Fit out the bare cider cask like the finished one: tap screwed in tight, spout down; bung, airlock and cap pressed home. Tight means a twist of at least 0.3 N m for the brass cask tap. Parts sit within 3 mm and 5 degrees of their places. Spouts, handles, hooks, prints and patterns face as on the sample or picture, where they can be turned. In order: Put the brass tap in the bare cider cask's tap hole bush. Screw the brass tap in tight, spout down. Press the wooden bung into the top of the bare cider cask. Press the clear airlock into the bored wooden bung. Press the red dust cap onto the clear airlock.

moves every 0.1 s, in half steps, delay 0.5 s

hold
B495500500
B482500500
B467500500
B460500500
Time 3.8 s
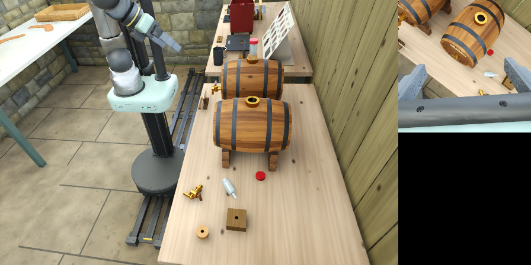C544 R473582433562577517551478416110e400529505

B464500500
B478500500
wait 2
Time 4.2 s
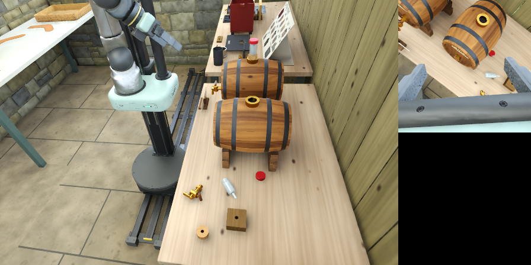C544 R474582438562577518551479416110e401529508

hold
hold
hold
hold
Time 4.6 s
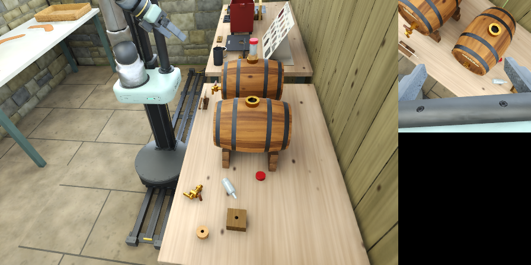C544 R477582452562577517551478416110e403529523

R500512493500500500460
R500528483499498502460
R500548470499496502473
R500566460499494502500
R502578451498494503500
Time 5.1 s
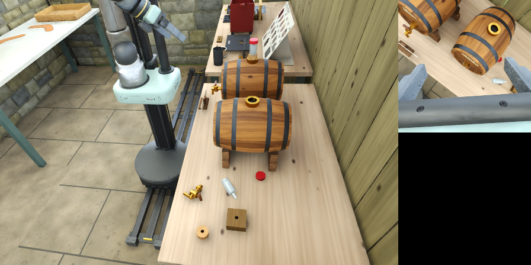C544 R476582450562577517551478416110e403529522

R501586448499494504500
R500588447499494504500
R499590444498494503500
R499590444496492505500
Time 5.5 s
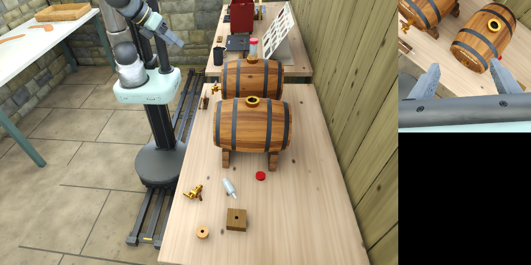C544 R476588447561577518552478417068e405530518

R501590446496492505500
R501588446498494503500
R501588446498494503500
R501588446498494503500
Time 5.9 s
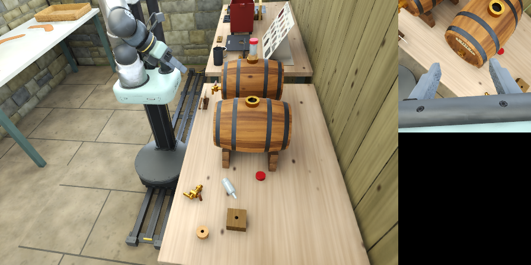C544 R477607436558579520557479420068e411533504

R501590446498494503500
R498588446496494505500
R499590444496494505500
R501590446498494503500
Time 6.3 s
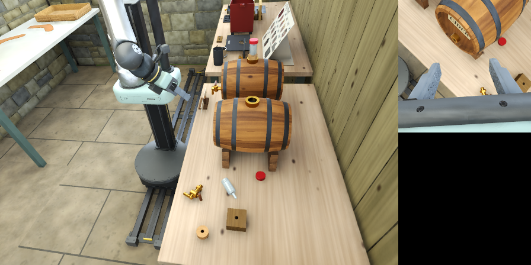C544 R477626424554581522562480424068e417540488

R501588446498494503500e524570438
R501588446498494503500e526574442
R501588446498494503500
R499590444496492505500
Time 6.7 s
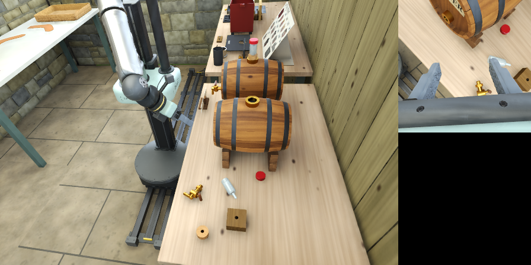C544 R477646412551583524566480428068e422551471

R498590446496494505500
R501588446498494503500
R500586447498494503500
R499576454498494503500
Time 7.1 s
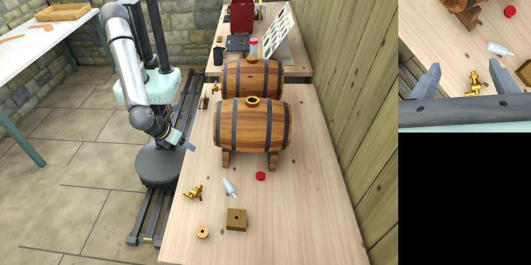C544 R477666400547585525570481431068e427566457

R501560463498496503500
R500542473
R500528483497498500500
R499512492
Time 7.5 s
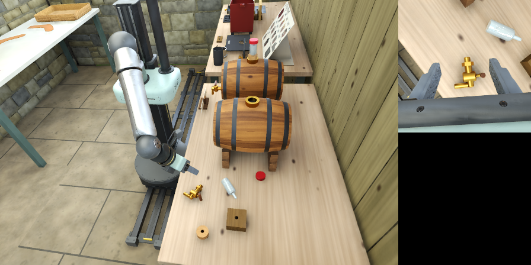C544 R477685388543586526575482436068e430587446

R500504497500500500500
hold
hold
R506518502
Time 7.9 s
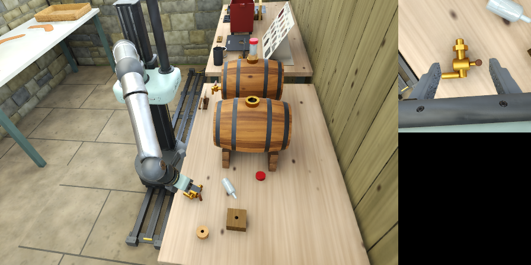C544 R477699379540588527577484439068e431605440

R513538502
R515548504
R513544502
R510536503
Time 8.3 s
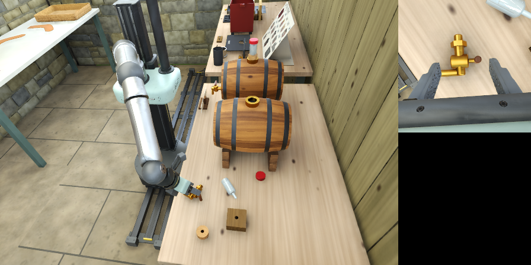C544 R477701378540588527578483439068e431608439

R508524503
R503510502
R502504501
hold
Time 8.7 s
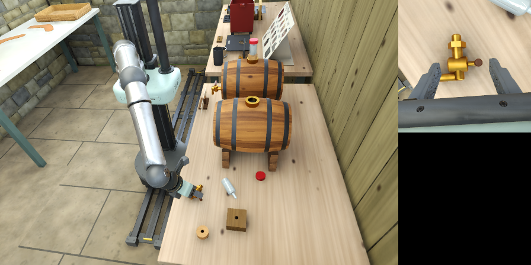C544 R479708379540588527578483439068e432613439

R500500500500502500492
hold
R500500500500500500492
hold
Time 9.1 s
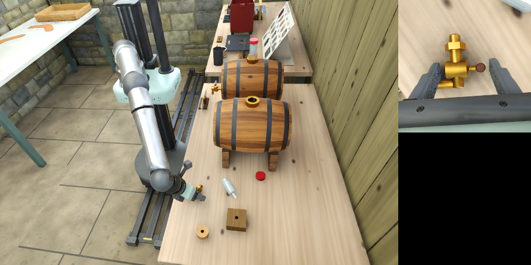C544 R481713379540588527578483439068e433618439

R500500500500500500492
hold
hold
hold
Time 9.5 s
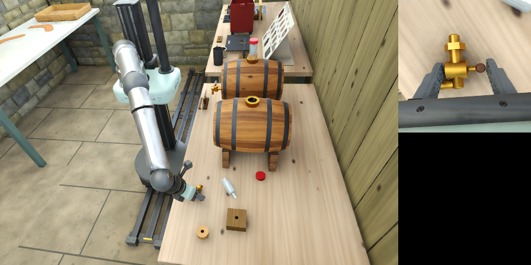C544 R481713379540588526577483438060e433617439

R496486499
R494472501502502501500
R495458514508512503500
R497454533515520504500
R500458553518526506500
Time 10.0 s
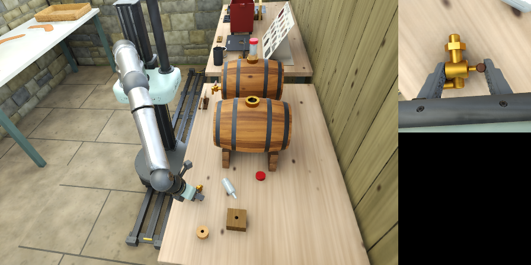C544 R481713379540588526577483439053e433617439

R505466564520530507500
R505472569522530507500
R505476569522530507500e514442525
R507480570522530507500
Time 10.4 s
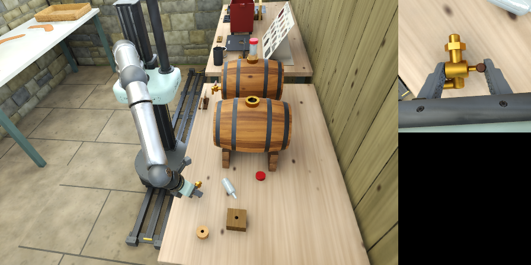C544 R480707381541587527573487433053e433611439

R510482573521530506500
R509482572520530507500
R509482572521530508500
R510484570522528507500
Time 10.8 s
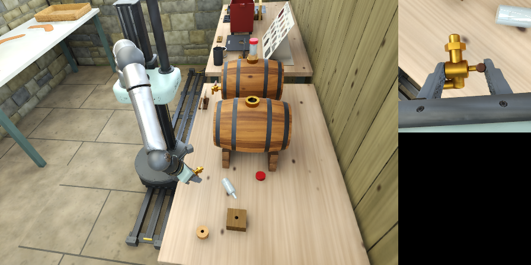C544 R481700395543585531557502418053e434595444

R508486569521528506500
R510486573521530506500
R510486573521530506500
R510486570522530507500
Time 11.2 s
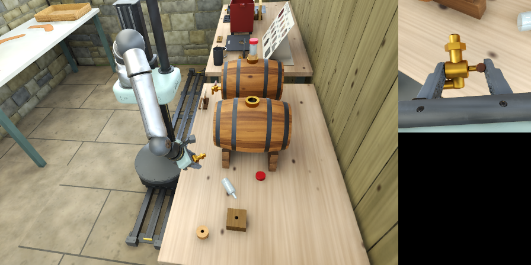C544 R483696411546582533535517408053e436583450

R509486567520530507500
R509488562518526506500
R507492550515520504500
R505494534510514503500
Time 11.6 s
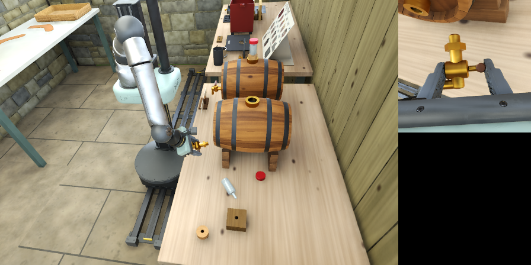C544 R485693427550579535513533407053e437575455

R502496521506508502500
R501498508504504501500
hold
R500498500
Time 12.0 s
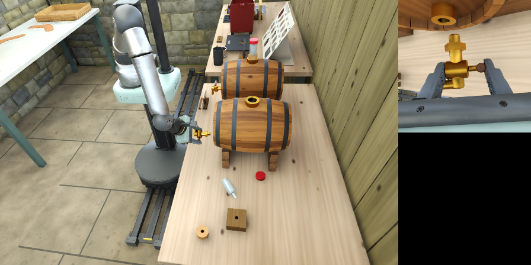C544 R487691441554577535491547412053e437568460

hold
hold
R508500499
R517500498e514504505
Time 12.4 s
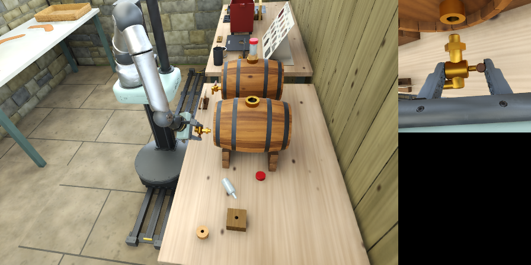C544 R487690445555576535486550415053e437566462

R521498496
R521498496
R518498496
R514500498
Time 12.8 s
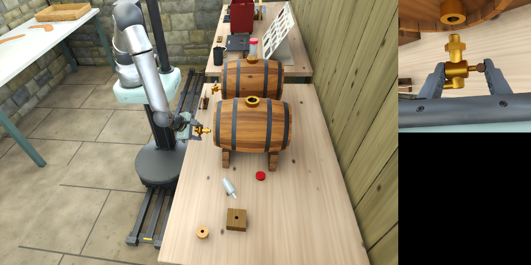C544 R487690445555576536486550415053e437566462

R511498498
R508498499
R506500499
hold
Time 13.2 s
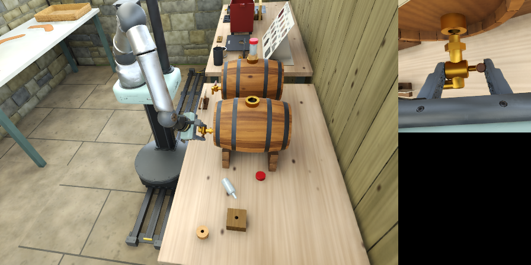C544 R492690444555576536486550415053e439567463

hold
R506500499498500499523
hold
hold
hold
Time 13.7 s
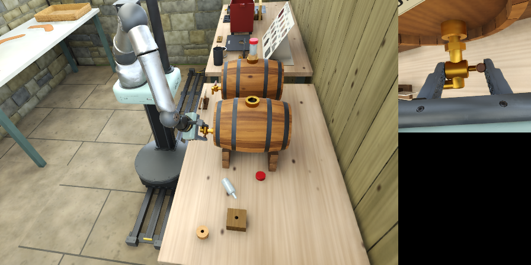C544 R493690444555576536486550415053e440567463

R496496499
R488484493
R480476487497500498500
R476474482489498494500
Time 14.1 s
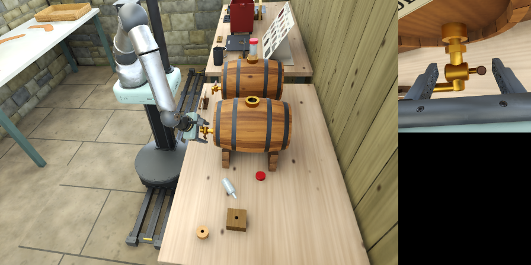C544 R494690444555576535486550415076e440567463

R474480481480496490490
R473486482474494485500
R473494482470494483500
R473498482469494481500
R472500484469494481500
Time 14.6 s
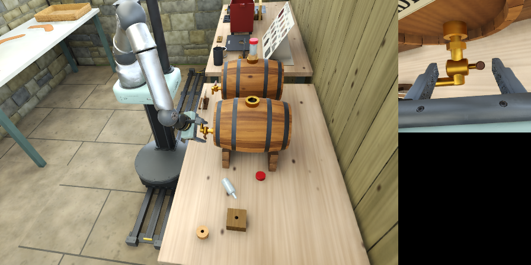C544 R492687443555576534486549414076e438565464

R471500485469494481500
R472502487468494483500
R473504490468494483500
R472506494469492481500e472510481
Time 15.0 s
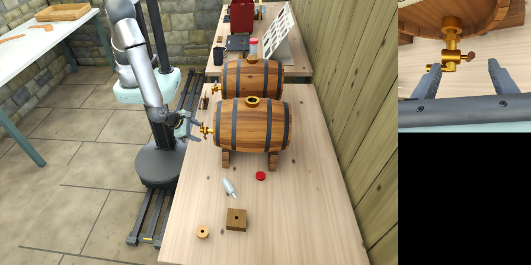C544 R486684438562575523494533406066e430561464

R472508497469492481500
R479512502470494483500
R487514510469494481500
R498514519468494483500
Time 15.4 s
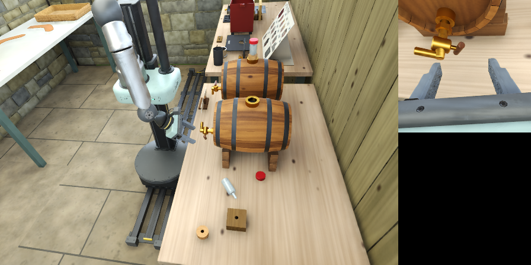C544 R480684435571570508501510401066e420560461

R510512523468494483500
R519508522469494481500
R524506518469494481500
R527504518468494483500
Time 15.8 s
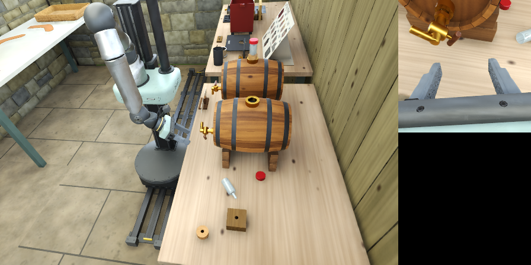C544 R474686435580560497506487401066e414563456

R527502518468494483500
R528500516470494483500
R529500515470494483500
R532500514468494483500
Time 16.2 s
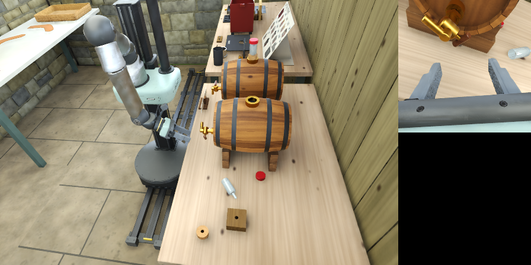C544 R476689439588546487507462408066e414572450

R532500514469494481500
R532498511469492481500
R531496509469492481500
R529496505472494484500
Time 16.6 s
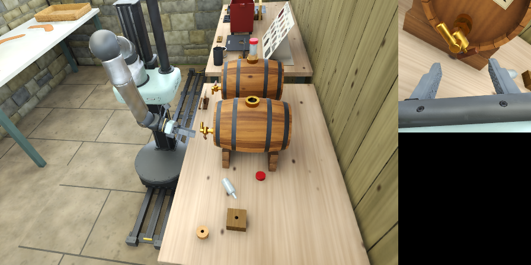C544 R482689443594531482504441419066e417582444

R524498501477496488500
R517498500486498492484
R513498500
R508500499498500499500
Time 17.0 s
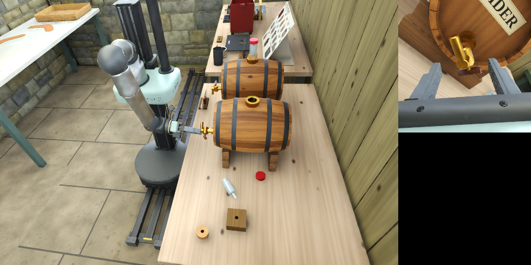C544 R489689445597513482498423436066e421593440

hold
R500500500
R500498500500500500460
R500500500500500500460
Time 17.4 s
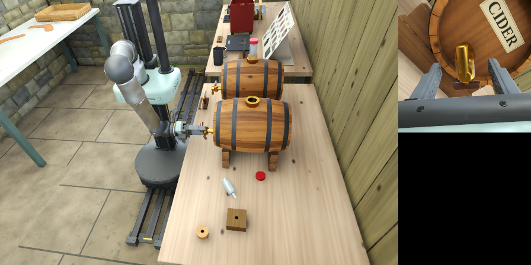C544 R494688446599501484492414450060e424600439

R500500500500500500475
hold
hold
hold
